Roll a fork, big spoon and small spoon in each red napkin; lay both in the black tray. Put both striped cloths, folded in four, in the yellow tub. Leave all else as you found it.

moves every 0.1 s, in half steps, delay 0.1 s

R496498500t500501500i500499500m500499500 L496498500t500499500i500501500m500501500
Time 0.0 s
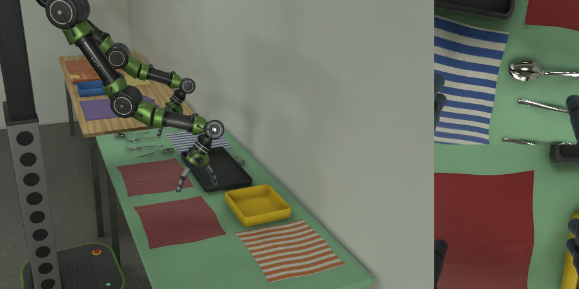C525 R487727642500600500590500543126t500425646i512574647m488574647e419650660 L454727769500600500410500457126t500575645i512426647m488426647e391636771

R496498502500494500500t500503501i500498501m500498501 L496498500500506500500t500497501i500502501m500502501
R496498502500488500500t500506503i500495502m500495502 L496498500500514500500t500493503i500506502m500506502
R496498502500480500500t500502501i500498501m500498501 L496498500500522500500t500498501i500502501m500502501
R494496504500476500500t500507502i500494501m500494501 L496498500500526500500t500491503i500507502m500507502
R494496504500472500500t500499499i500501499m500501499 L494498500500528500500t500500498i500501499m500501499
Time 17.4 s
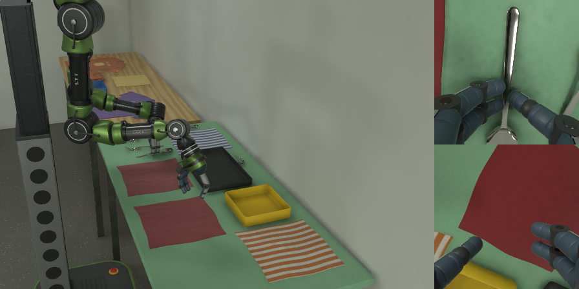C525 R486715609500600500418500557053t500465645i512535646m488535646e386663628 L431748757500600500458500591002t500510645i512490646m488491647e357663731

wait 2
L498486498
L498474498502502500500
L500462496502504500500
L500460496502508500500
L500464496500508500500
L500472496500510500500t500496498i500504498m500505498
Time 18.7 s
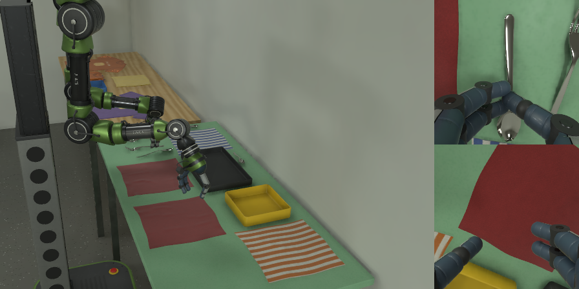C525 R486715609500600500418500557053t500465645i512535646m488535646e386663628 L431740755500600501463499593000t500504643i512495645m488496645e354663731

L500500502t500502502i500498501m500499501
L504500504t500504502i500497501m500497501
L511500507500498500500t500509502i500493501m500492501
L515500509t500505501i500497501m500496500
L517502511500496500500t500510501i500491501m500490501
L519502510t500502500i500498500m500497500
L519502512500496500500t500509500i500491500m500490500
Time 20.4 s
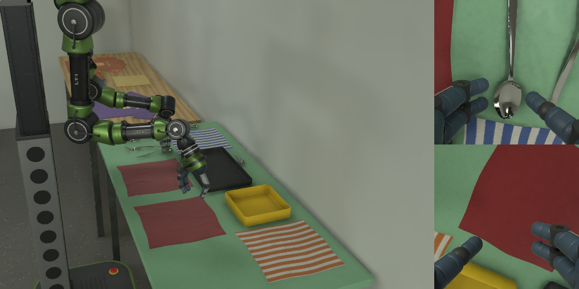C525 R486715609500600500418500557053t500465645i512535646m488535646e386663628 L442742761500600500458500591041t500530646i512472647m488472647e367663733

L504500504500498500500i500496500
hold
hold
L502504502t500499500i500501500m500501500
L505508506500498498500i500501500
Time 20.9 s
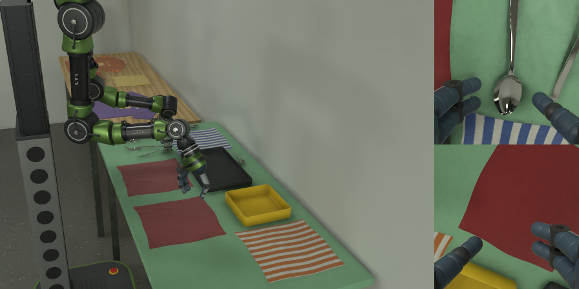C525 R486715609500600500418500557053t500465645i512535646m488535646e386663628 L444742762500600500457500590055t500537646i512465647m488464647e369662733

L507516507t500496500i500503500m500503500
L507520507500496498500t500497500
L505524506t500497500i500503500m500503500
L502526502t500499500i500501500m500501500
L498524500i500501500m500501500
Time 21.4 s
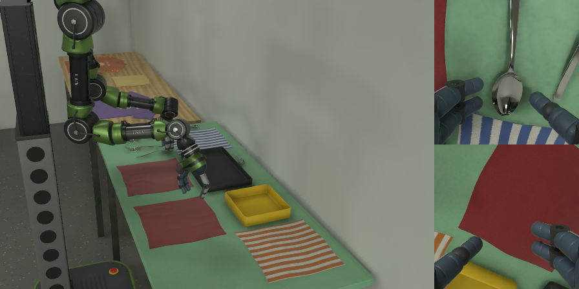C525 R486715609500600500418500557053t500465645i512535646m488535646e386663628 L445745763501600500456500590049t500533646i512467647m488467647e372662734

L498522500
hold
hold
hold
hold
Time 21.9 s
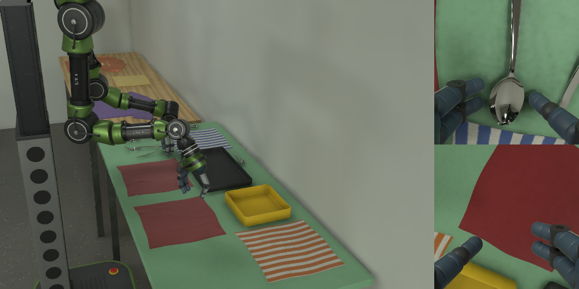C525 R486715609500600500418500557053t500465645i512535646m488535646e386663628 L445749764501600500456500590048t500533646i512468647m488468647e373662734

Lt500496500i500504500m500505500
Lt500495500i500505500
Lt500495500i500505500m500505500
Lt500495500i500505500m500506500
Lt500495500i500505500m500506500
Lt500495500i500505500m500506500
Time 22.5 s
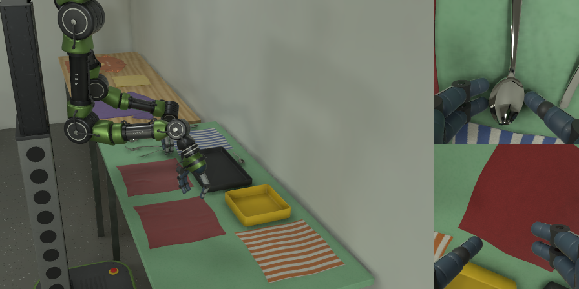C525 R486715609500600500418500557053t500465645i512535646m488535646e386663628 L445749764501600500456500590037t500527646i512473647m488474647e373662734

Lt500499500i500505500m500502500
Li500505500m500500499
Li500505500m500499500
Li500505500
Li500505500
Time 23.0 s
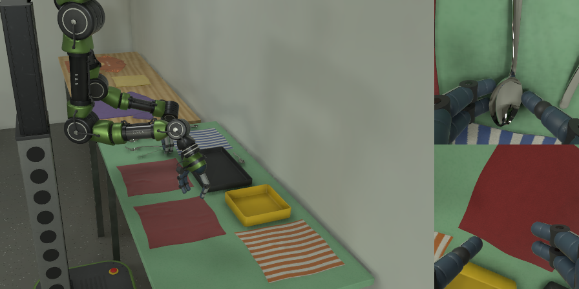C525 R486715609500600500418500557053t500465645i512535646m488535646e386663628 L445749764501600500456500590029t500525646i512481647m488477646e373662734

Li500505500
Li500505500
Li500506500
Li500506500
Li500506500
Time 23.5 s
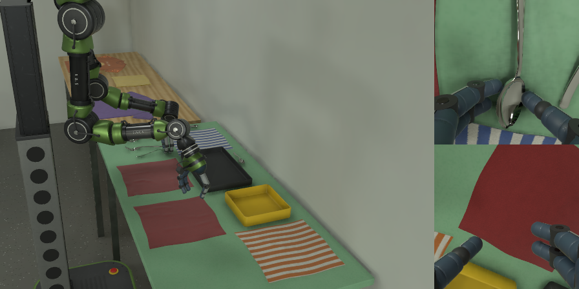C525 R486715609500600500418500557053t500465645i512535646m488535646e386663628 L445749764501600500456500590026t500525646i512487647m488477647e373662734

Li500506500
Lt500497499i500502499m500503499
Lt500493498i500504498m500506499
Lt500492498m500506499
Li500503498
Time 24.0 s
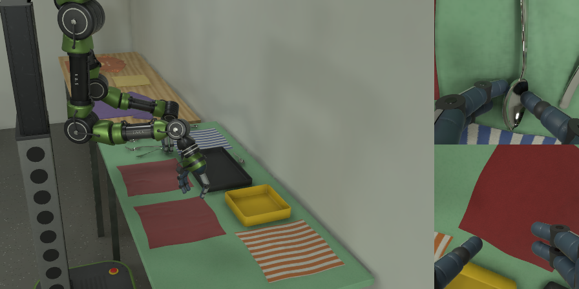C525 R486715609500600500418500557053t500465645i512535646m488535646e386663628 L445749764501600500456500590019t500523645i512494646m488479646e373662734

Lm500502499
hold
Lt500497499i500503499m500502499
Lt500498500m500502500
Lt500501502i500499502m500500502
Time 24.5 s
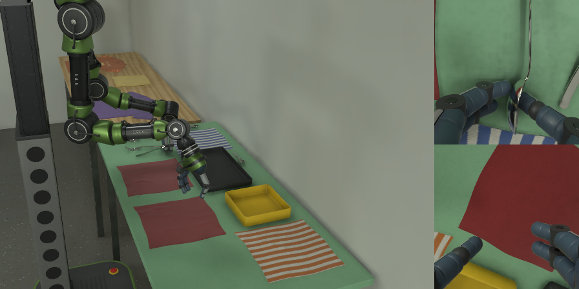C525 R486715609500600500418500557053t500465645i512535646m488535646e386663628 L445749764501600500456500590009t500516644i512496645m488484645e373662734

Lt500505502i500496502m500501502
Lm500503501
Lm500505500
Lm500506500
Lm500505500
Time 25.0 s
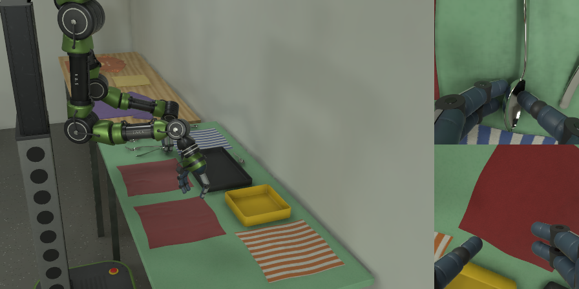C525 R486715609500600500418500557053t500465645i512535646m488535646e386663628 L445749764501600500456500590013t500520645i512493647m488487647e373662734

Lm500505500
Lm500506500
Lt500498499i500502499m500502499
Lt500494498i500505498m500503498
Lt500491497i500507497m500504497
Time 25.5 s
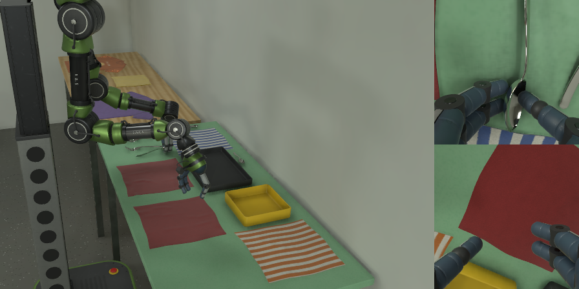C525 R486715609500600500418500557053t500465645i512535646m488535646e386663628 L445749764501600500456500590010t500521645i512493647m488493647e373662734

Lm500504498
Lm500504498
Li500504499m500503499
Lt500496499
L498498500
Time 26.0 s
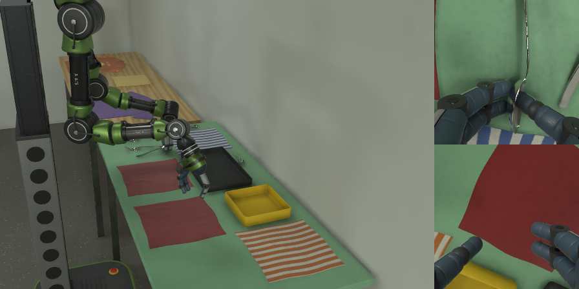C525 R486715609500600500418500557053t500465645i512535646m488535646e386663628 L445749764501600500456500590002t500516644i512497645m488496645e373662734

L498494500t500495499
L498490500i500504498m500503499
L498484500
L498478500i500505498
L498474500m500503499
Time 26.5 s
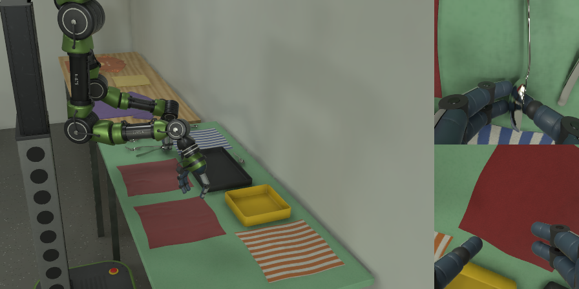C525 R486715609500600500418500557053t500465645i512535646m488535646e386663628 L445747764501600500456500590000t500515644i512498645m488496645e373662734

L498472500t500495498
L498474500
L498476498500500502500
L498478498
L498482500
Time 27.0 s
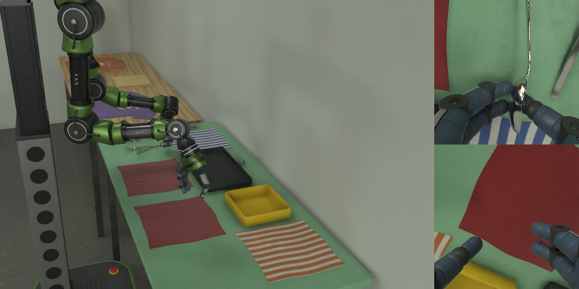C525 R486715609500600500418500557053t500465645i512535646m488535646e386663628 L445742764500600500456500590000t500514644i512498645m488496645e371662734

L498488500
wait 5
L500498500
hold
hold
hold
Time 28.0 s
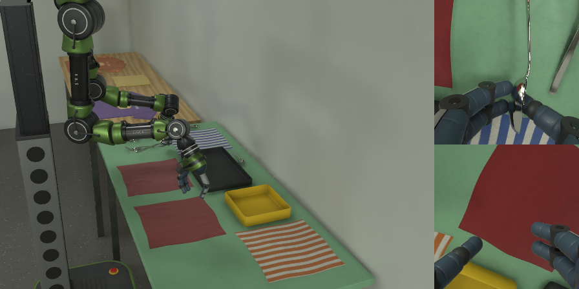C525 R486715609500600500418500557053t500465645i512535646m488535646e386663628 L446740764500600500456500590000t500514644i512498645m488496645e371662734

L499494494500508500500
L501490488502514500500
L502486482504520502500
L504484478504524502500
L506484475504526502500
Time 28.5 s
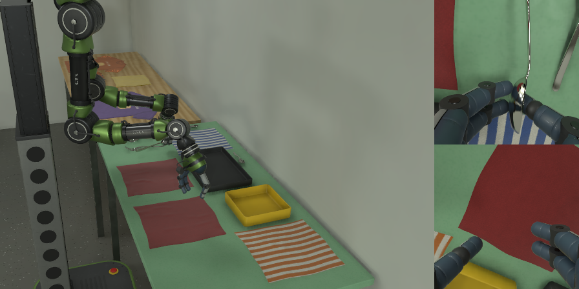C525 R486715609500600499418500557053t500465645i512535646m488535646e386663628 L446739762499600502462498593000t500514644i512498645m488496645e370662733

L506484473504526502500
L505484471506528501500
L505486469506530501500
L507484465508532501500
L507486463508534501500
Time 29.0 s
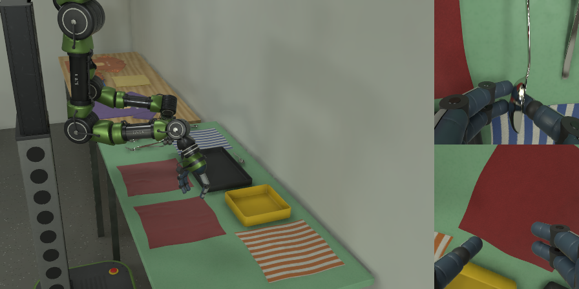C525 R486715609500600499418500557053t500465645i512535646m488535646e386663628 L447736756499600505481494598000t500514644i512498645m488496645e367663732

L508486459510536499500
L508490455510536499500
L508492451512538499500
L509494447512540499500
L509496441514542499500
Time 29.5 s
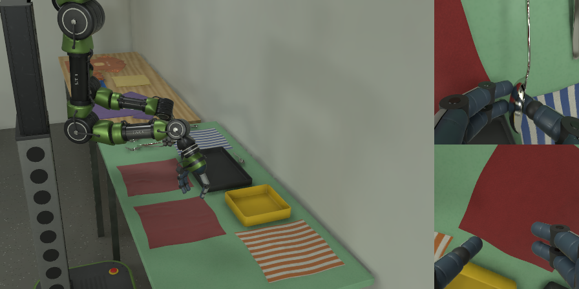C525 R486715609500600500418500557053t500465645i512535646m488535646e386663628 L449734748501599513505487599000t500514644i512498645m488496645e364663731

L508500437514544497500
L510500433516544497500
L510502429516544495500
L509500425517544492500
L509502421517544490500
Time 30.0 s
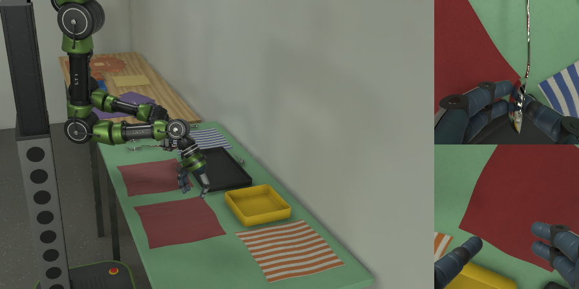C525 R486715609500600500418500557053t500465645i512535646m488535646e386663628 L452734735508597522533476591000t500514644i512498645m488496645e361663730

L509502419517544490500
L509502419517544488500
L507502421517544488500
L505502423515542487500
L504504427515540487500
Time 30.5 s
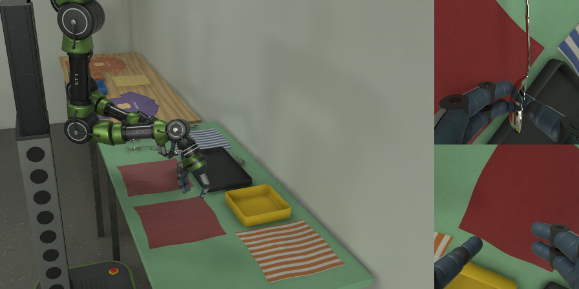C525 R486715609500600500418500557053t500465645i512535646m488535646e386663628 L454734720523593530556463574000t500514644i512498645m488496645e359663729

L502504432513538487500i500506498m500502500
L502506436511536487500
L501508438509534487500
L499512442509532487500
L497516444509530487500i500506497m500504498
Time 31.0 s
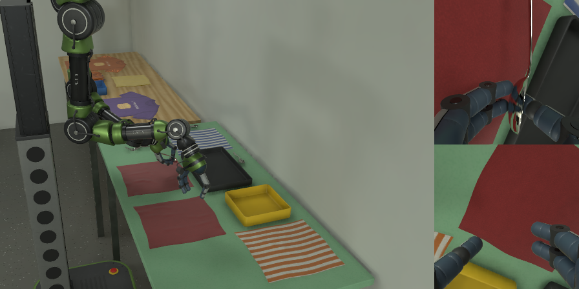C525 R486715609500600500418500557053t500465645i512535646m488535646e386663628 L455736706538587530568452555000t500514644i512498646m488496646e359663729

L495520448507528487500
L496524452507526489500
L496526454505526490500
L494526456505524490500
L494526458505524490500
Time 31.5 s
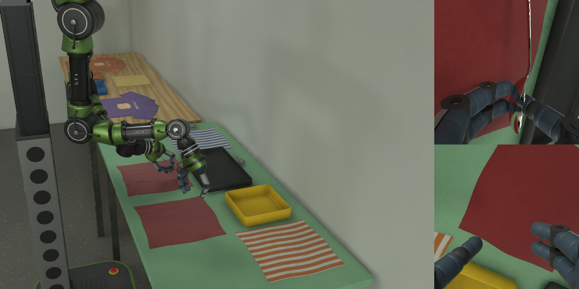C525 R486715609500600500418500557053t500465645i512535646m488535646e386663628 L455741695551582526573443537000t500514644i512499646m488497645e360663728

L494524460505520490500
L496518472503516492500
hold
hold
hold
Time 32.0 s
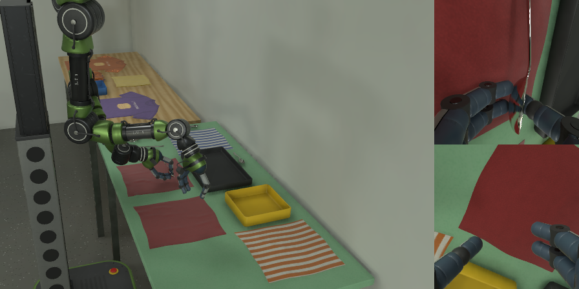C525 R486715609500600500418500557053t500465645i512535646m488535646e386663628 L455744690557579522573438529000t500514644i512499646m488497645e361663726

L498498500
hold
L498500500m500502499
L498504500502500498500
L498506500502500496500
L498508500503500494500
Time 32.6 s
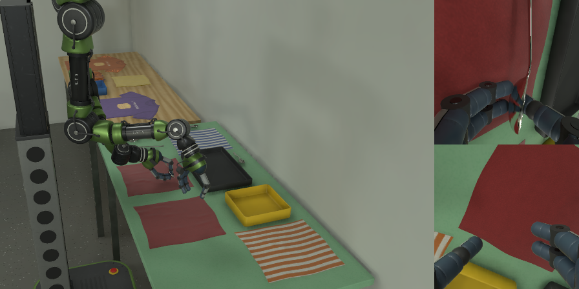C525 R486715609500600500418500557053t500465645i512535646m488535646e386663628 L455744690558578522573438528000t500514644i512499646m488496645e361663726

L498510500503500492500
L498510500503500492500
L496512500
L496510502503500494500
L498510502501500494500
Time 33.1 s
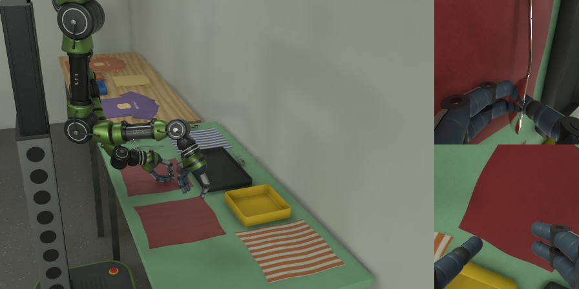C525 R486715609500600500418500557053t500465645i512535646m488535646e386663628 L455747690562575524570434527000t500514644i512499646m488496645e363663723

L498510502503500492500
L498510500
L498512500503498494500
L498508500501500494500
L498504500502500496500
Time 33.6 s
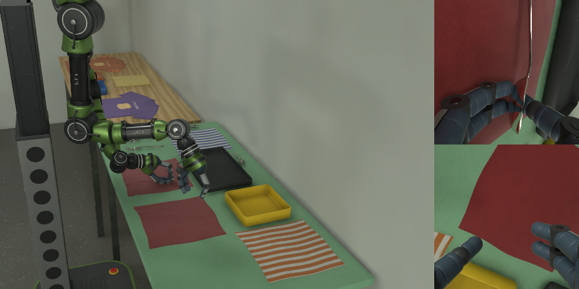C525 R486715609500600500418500557053t500465645i512535646m488535646e386663628 L455749690565572525567430526000t500514644i512499645m488497645e366662719

Li500504498m500504498
L498498500500500502500
hold
L498498502
hold
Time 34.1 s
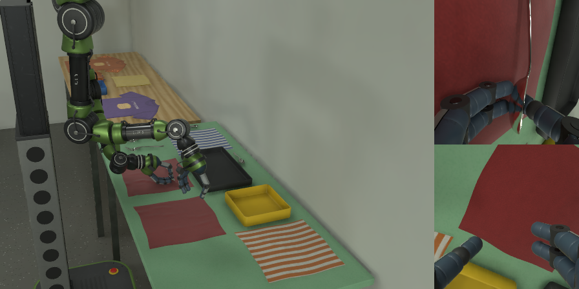C525 R486715609500600500418500557053t500465645i512535646m488535646e386663628 L455749690565572525567430526000t500514644i512499645m488497645e366662719

hold
hold
L496496500t500495499i500503499m500502499
L494494501t500498500i500496500m500496500
L494494499t500501501i500488501m500490501
L492492499t500502501i500488500m500489501
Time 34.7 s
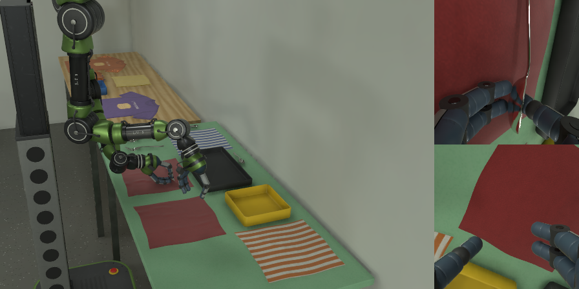C525 R486715609500600500418500557053t500465645i512535646m488535646e386663628 L455748690565572525567430526002t500514644i512496646m488494645e366662720

Lt500506502i500487501m500486502
L492494499t500504501i500489501m500488501
L492494499t500505500i500486501m500485501
L492494501t500503500i500488501m500487501
L492496501t500505500i500486501m500485501
